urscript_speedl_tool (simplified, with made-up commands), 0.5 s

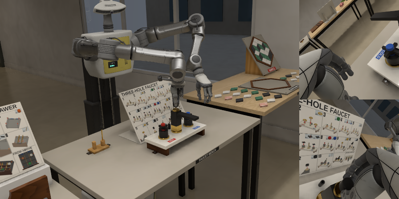R 109 500 1495, 0 100 0, 11 0 99, 20, tips 15 31 133, 25 68 135, 6 66 135, -11 47 60. L 281 546 1678, -1 100 0, -46 0 89, 46, tips 14 -20 134, 26 -82 136, 7 -82 135, -11 -44 71. Base. Camera 717, -2 30 95, 100 6 0

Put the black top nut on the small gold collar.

right: speedl(in_tool([0.000, -0.002, 0.010, 0.00, 0.00, 0.00]), a=5)
right: rq_move(243)
right: set_thumb([-0.002, 0.000, 0.000])
right: set_index([0.000, 0.000, 0.000])
right: set_middle([0.000, 0.000, 0.000])
right: set_ring([0.000, 0.000, 0.000])
left: speedl(in_tool([0.000, 0.000, 0.000, 0.00, 0.00, 0.00]), a=5)
left: rq_move(141)
left: set_thumb([0.000, 0.000, 0.000])
left: set_index([0.000, 0.000, 0.000])
left: set_middle([0.000, 0.000, 0.000])
left: set_ring([0.000, 0.000, 0.000])
set_base([0.000, 0.000, 0.000])
